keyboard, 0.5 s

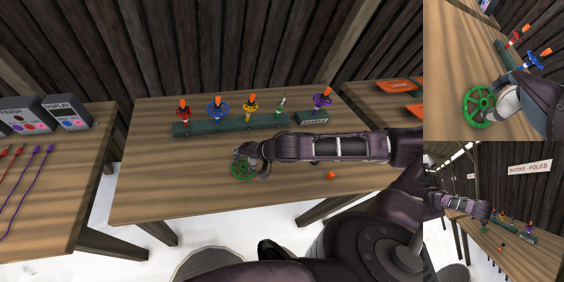R 113 518 305, 0 100 0, -69 0 73, 42, tips 13 12 105, 20 66 106, 6 66 105, -8 34 55, -18 33 50. Base. Camera 558, 0 79 62, 100 0 0

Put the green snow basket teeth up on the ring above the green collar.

> f1 w1 x1
